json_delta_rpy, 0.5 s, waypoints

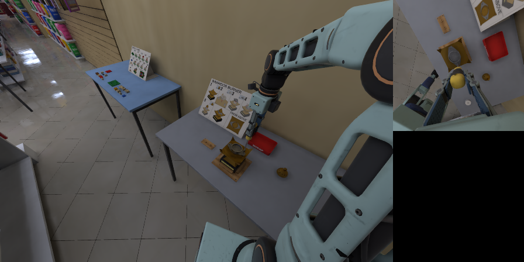R 485 71 317, 0 -1 -100, 83 -55 0, 31. Base. Camera -4 162 749, 66 23 -72, 34 -94 0

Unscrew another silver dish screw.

{"arm": {"position": {"x": -1.2, "y": 3.0, "z": -9.4}, "rotation": {"roll": 0.5, "pitch": 0.4, "yaw": 37.6}, "grip": 0.15}}
